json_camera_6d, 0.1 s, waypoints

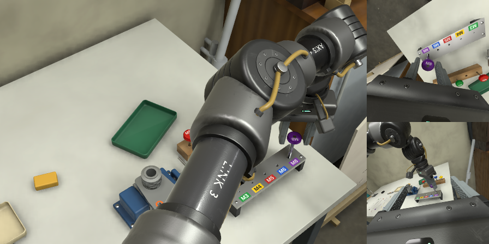R 391 23 825, -80 -41 44, 59 -43 68, 110. L 228 32 977, -1 66 75, -100 -4 2, 39. Camera 856, 1 -66 -75
{"right": {"position": [0.391, 0.023, 0.825], "rotation": [0.084, -0.805, -0.587, 0.594, -0.433, 0.678], "gripper": 0.110}, "left": {"position": [0.228, 0.032, 0.977], "rotation": [-0.041, 0.747, -0.663, -0.999, -0.037, 0.020], "gripper": 0.039}}

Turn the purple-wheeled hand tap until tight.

{"right": {"position": [0.391, 0.023, 0.824], "rotation": [0.084, -0.805, -0.588, 0.594, -0.433, 0.678], "gripper": 0.110}, "left": {"position": [0.228, 0.032, 0.977], "rotation": [0.295, 0.717, -0.632, -0.956, 0.215, -0.202], "gripper": 0.039}}
